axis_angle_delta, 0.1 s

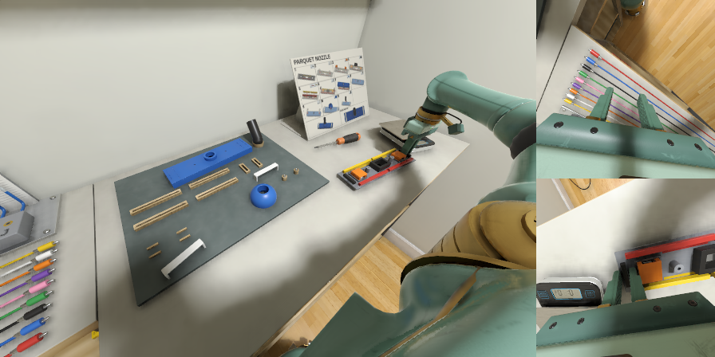R 338 -755 27, 0 0 -100, 15 99 0, 15. L 459 354 159, 0 0 -100, -39 92 0, 43. Base. Head -37 44. Camera 213 -49 403, 57 -43 -70, -60 -80 0

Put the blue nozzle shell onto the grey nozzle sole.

right position: 0.0 0.0 0.6; gripper: 2.2
base: 0.0 0.0 0.0
